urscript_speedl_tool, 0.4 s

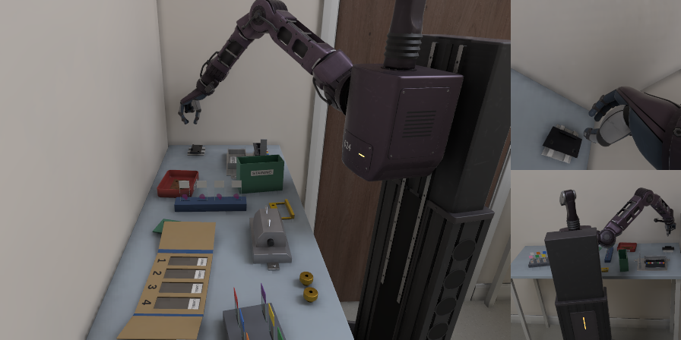R -217 357 1204, 0 100 -1, -99 0 15, 19, tips 12 24 104, 20 55 105, 5 55 105, -8 34 56, -18 33 50. Base. Camera 476, 1 41 91, 100 -3 0

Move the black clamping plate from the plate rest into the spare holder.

speedl(in_tool([-0.003, 0.001, 0.066, 0.00, 0.00, 0.00]), a=5)
rq_move(195)
set_thumb([0.000, 0.000, 0.000])
set_index([0.000, 0.000, 0.000])
set_middle([0.000, 0.000, 0.000])
set_ring([0.000, 0.000, 0.000])
set_little([0.000, 0.000, 0.000])
set_base([0.000, 0.000, 0.000])
